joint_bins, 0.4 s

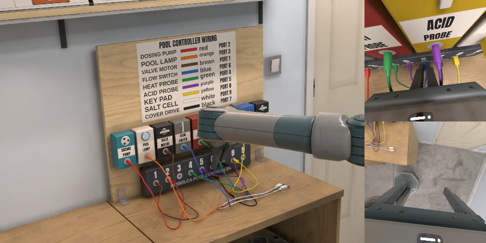R joints -9 135 42 93 -41 108 -147, 422 -378 561, 0 0 -100, 0 -100 0, 128. L joints 89 27 -102 80 67 -63 61, 811 169 66, 46 1 -89, 1 -100 0, 10. Torso joints 667. Base. Camera -642 1185 783, 82 -49 -29, -53 -85 -5

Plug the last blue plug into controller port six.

127 128 128 127 128 128 127 255 127 127 129 126 128 128 126 11 128 128 128 128
